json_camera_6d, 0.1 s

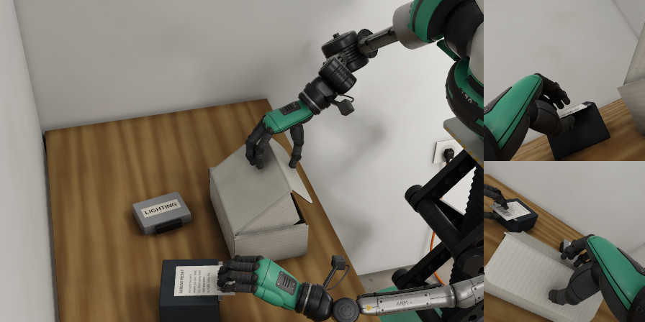R 68 2 1589, -18 88 44, -94 -2 -34, 65, tips 15 5 125, 21 80 126, 4 90 125, -13 79 122, -28 82 109. L -21 220 1431, -83 15 53, 47 69 54, 21, tips 15 -29 124, 21 -65 125, 4 -64 125, -12 -64 122, -27 -64 110. Base. Camera 1133, -1 -79 -61
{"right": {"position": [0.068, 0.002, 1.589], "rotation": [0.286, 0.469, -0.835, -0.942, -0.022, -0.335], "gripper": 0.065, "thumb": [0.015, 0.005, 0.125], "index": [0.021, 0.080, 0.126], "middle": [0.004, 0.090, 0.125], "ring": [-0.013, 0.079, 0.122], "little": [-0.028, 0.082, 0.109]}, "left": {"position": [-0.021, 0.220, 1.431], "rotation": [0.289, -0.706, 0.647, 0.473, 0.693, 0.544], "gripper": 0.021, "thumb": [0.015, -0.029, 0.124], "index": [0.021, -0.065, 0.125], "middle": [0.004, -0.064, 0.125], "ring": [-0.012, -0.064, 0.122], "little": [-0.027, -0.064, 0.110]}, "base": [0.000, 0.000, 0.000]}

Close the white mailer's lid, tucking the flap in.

{"right": {"position": [0.065, 0.008, 1.591], "rotation": [0.298, 0.468, -0.832, -0.919, -0.096, -0.383], "gripper": 0.055, "thumb": [0.015, 0.014, 0.124], "index": [0.021, 0.083, 0.126], "middle": [0.004, 0.084, 0.125], "ring": [-0.013, 0.081, 0.122], "little": [-0.028, 0.083, 0.109]}, "left": {"position": [-0.021, 0.220, 1.431], "rotation": [0.289, -0.706, 0.647, 0.474, 0.692, 0.544], "gripper": 0.014, "thumb": [0.015, -0.033, 0.124], "index": [0.021, -0.061, 0.125], "middle": [0.004, -0.059, 0.125], "ring": [-0.012, -0.059, 0.122], "little": [-0.027, -0.058, 0.110]}, "base": [0.000, 0.000, 0.000]}
